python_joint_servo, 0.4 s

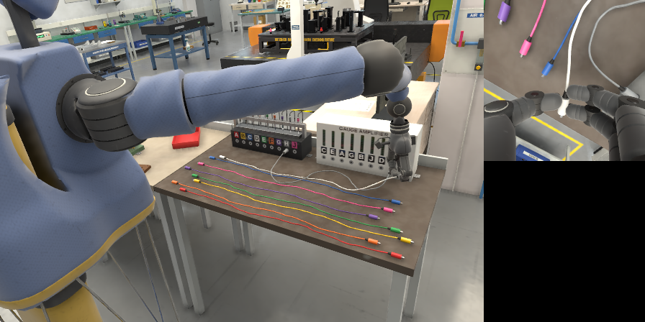R joints 98 54 -120 69 -74 6 74, 829 -681 81, -3 -13 -99, 85 52 -9, 5, tips 0 -15 159, 15 12 160, -15 13 160. Torso joints 786. Base. Camera -346 -898 779, 70 55 -47, 57 -81 -10
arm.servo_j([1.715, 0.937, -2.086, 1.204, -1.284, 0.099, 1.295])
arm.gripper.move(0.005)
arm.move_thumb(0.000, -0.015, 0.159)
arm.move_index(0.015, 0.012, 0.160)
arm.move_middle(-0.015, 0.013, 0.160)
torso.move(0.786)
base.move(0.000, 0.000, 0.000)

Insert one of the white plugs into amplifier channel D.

arm.servo_j([1.729, 0.911, -2.107, 1.247, -1.260, 0.081, 1.046])
arm.gripper.move(0.000)
arm.move_thumb(0.000, -0.007, 0.154)
arm.move_index(0.015, 0.006, 0.157)
arm.move_middle(-0.015, 0.006, 0.156)
